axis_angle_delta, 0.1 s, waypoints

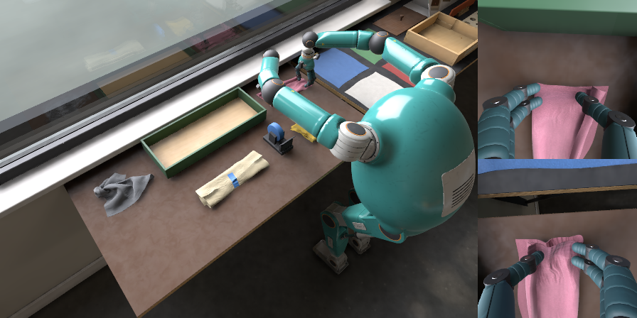R 632 -134 17, -2 1 -100, -100 -3 2, 42, tips 0 -29 144, 12 30 146, -12 29 146. L 634 90 19, -2 -1 -100, 100 3 -2, 52, tips 0 37 145, 12 -34 147, -12 -31 147. Base. Camera -252 902 1119, 49 -34 -80, -59 -80 -2

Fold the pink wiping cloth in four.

right position: 0.1 0.0 -0.3; rotation: -0.22 -0.97 -0.09 0.7; gripper: 2.9; thumb: 0.0 0.5 -0.1; index: 0.0 -0.8 -0.1; middle: 0.0 -0.6 -0.1
left position: 0.1 0.0 -0.2; rotation: -0.03 1.00 0.04 0.2; gripper: 3.5; thumb: 0.0 -1.0 -0.1; index: 0.0 1.0 -0.1; middle: 0.0 0.8 -0.1
base: 0.0 0.0 0.0
